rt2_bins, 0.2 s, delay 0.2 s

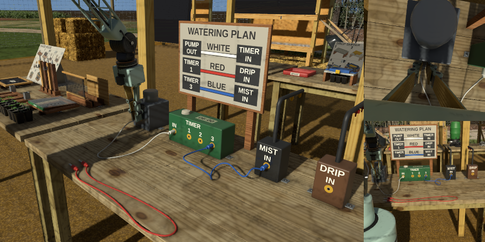R 687 -690 70, 9 -12 -99, -79 -61 0, 13. Base. Camera -683 -699 538, 93 -14 -34, -14 -99 1

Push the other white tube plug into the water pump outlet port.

0 128 128 128 128 128 128 215 128 128 128
